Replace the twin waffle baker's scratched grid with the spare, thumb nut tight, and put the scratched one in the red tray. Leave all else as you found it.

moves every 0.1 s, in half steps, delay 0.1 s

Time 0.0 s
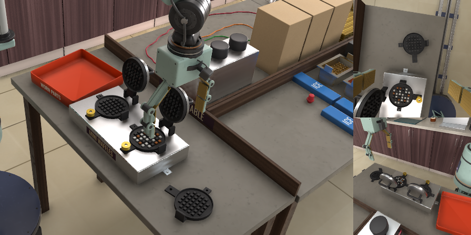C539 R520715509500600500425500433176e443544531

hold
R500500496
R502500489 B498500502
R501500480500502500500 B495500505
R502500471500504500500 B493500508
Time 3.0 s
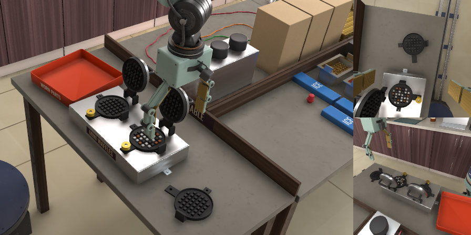C539 R520715508500600500426500433176e436554539

R461530521500568500460
R460530524500570500500
R459532522500570500500
R459532522501570502460
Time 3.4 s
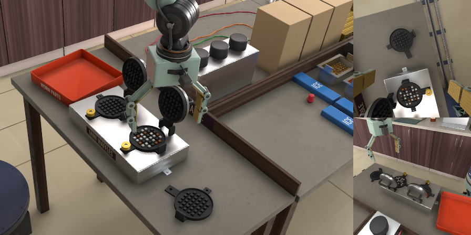C539 R513721512500600500403500475171e434553541

R459530522501570502460
R460530524501572502460
R460530524501572502460
R461532521501570502460
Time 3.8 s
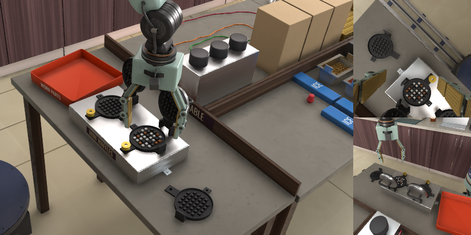C539 R504728517500600500404501529126e433551542

R459534522501570502460
R459534522502572499460
R461534521502572499461
R463536521501570502500
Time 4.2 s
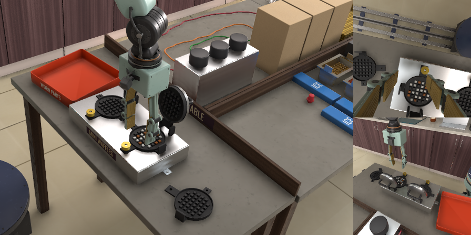C539 R495736522501600500434501575069e434552543

R467540519501570502500
R470542518501570502500
R476538511501562502500
R488534507500548500500
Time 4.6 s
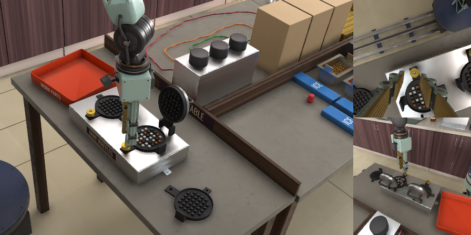C539 R487744526500600500482500598044e437554543

R494520502500528500500
hold
hold
hold
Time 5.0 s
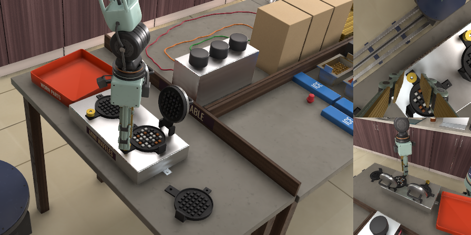C539 R486749527500600500506500600044e439557542

R502510499
R502520499
R504522499
R502516499
